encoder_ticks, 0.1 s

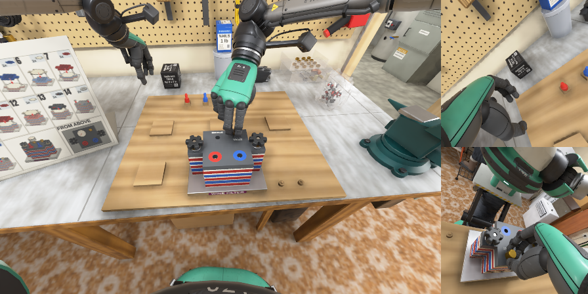R joints 123 15 -123 76 -17 92 65, 405 -16 132, -9 4 -100, -93 35 10, 6, tips 15 36 124, 25 61 126, 6 54 124, -10 43 56, -22 42 51. L joints 127 47 -122 85 86 -57 47, 625 268 148, 0 1 -100, -99 -11 0, 46, tips 15 -17 124, 24 -77 125, 6 -77 125, -10 -40 66, -21 -39 59. Torso joints 291. Base. Head 3 44. Camera 116 3 394, 66 4 -75, 5 -100 -1
3446,2217,650,2916,1857,3094,2784,6,15,36,124,25,61,126,6,54,124,-10,43,56,-22,42,51,3489,2582,655,3020,3023,1400,2577,46,15,-17,124,24,-77,125,6,-77,125,-10,-40,66,-21,-39,59,291,0,0,2048,2083,2548

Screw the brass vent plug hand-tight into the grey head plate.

3509,2347,604,3083,1904,2839,3006,0,19,51,119,22,47,121,6,55,124,-10,43,56,-21,42,51,3489,2584,655,3021,3023,1400,2576,45,16,-16,124,24,-78,125,6,-77,125,-10,-40,66,-21,-39,59,291,0,0,2048,2083,2546
